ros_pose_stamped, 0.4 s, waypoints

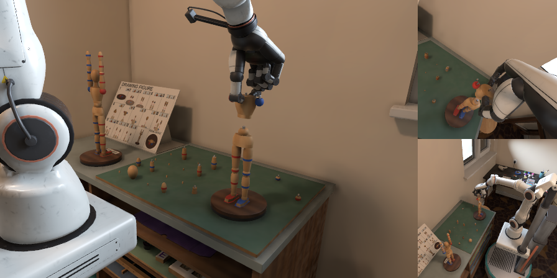R 520 -150 309, 3 1 -100, 100 -3 3, 18, tips 25 40 155, 24 94 156, 9 64 89, -15 60 80, -31 60 72. Base. Camera -158 -517 435, 78 56 -29, 59 -81 4
pose: {position: {x: 0.5196, y: -0.1502, z: 0.3087}, orientation: {x: 0.717, y: 0.697, z: 0.016, w: 0.006}}
gripper: {position: 0.0175}
thumb: {thumb_x: 0.0246, thumb_y: 0.0398, thumb_z: 0.1546}
index: {index_x: 0.0243, index_y: 0.0935, index_z: 0.1558}
middle: {middle_x: 0.0091, middle_y: 0.0637, middle_z: 0.0892}
ring: {ring_x: -0.0146, ring_y: 0.0604, ring_z: 0.0798}
little: {little_x: -0.0314, little_y: 0.0597, little_z: 0.0723}
base: {forward: 0.0000, left: 0.0000, turn_left: 0.000}

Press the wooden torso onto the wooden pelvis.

pose: {position: {x: 0.5107, y: -0.1556, z: 0.2949}, orientation: {x: 0.722, y: 0.692, z: 0.011, w: 0.000}}
gripper: {position: 0.0020}
thumb: {thumb_x: 0.0250, thumb_y: 0.0502, thumb_z: 0.1509}
index: {index_x: 0.0261, index_y: 0.0838, index_z: 0.1522}
middle: {middle_x: 0.0091, middle_y: 0.0632, middle_z: 0.0894}
ring: {ring_x: -0.0149, ring_y: 0.0607, ring_z: 0.0794}
little: {little_x: -0.0305, little_y: 0.0588, little_z: 0.0729}
base: {forward: -0.0002, left: 0.0001, turn_left: 0.000}
